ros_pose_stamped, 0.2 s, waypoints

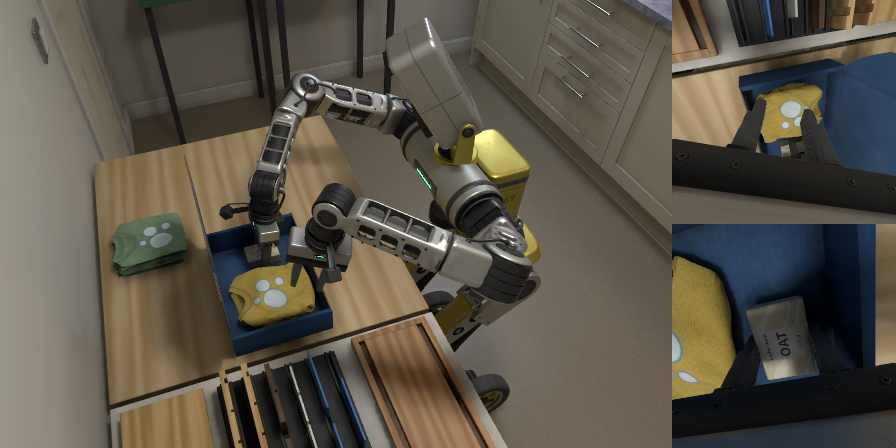R 513 -34 21, 14 0 -99, -1 -100 0, 51. L 470 229 202, 24 -11 -96, 90 -34 27, 40. Base. Camera 628 894 1052, -22 -66 -71, -94 33 -2
right_pose: {position: {x: 0.5125, y: -0.0343, z: 0.0209}, orientation: {x: 0.998, y: -0.005, z: 0.069, w: 0.001}}
right_gripper: {position: 0.0513}
left_pose: {position: {x: 0.4702, y: 0.2288, z: 0.2015}, orientation: {x: 0.817, y: 0.561, z: 0.071, w: 0.115}}
left_gripper: {position: 0.0399}
base: {forward: 0.0000, left: 0.0000, turn_left: 0.000}

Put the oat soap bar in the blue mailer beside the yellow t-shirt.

right_pose: {position: {x: 0.5125, y: -0.0343, z: 0.0189}, orientation: {x: 0.998, y: -0.005, z: 0.070, w: 0.001}}
right_gripper: {position: 0.0452}
left_pose: {position: {x: 0.4701, y: 0.2288, z: 0.2015}, orientation: {x: 0.817, y: 0.561, z: 0.070, w: 0.115}}
base: {forward: -0.0002, left: 0.0000, turn_left: 0.000}
